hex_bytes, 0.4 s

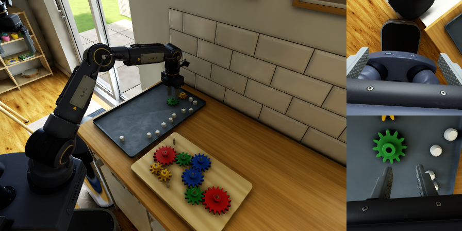R -14 635 849, 0 100 -1, 71 -1 -70, 37. L -600 341 755, 0 100 0, 100 0 1, 110. Base. Camera 1627, -1 67 74, 100 2 0

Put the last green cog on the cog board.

9046E6923800800800AAD800800800800800800000800800800
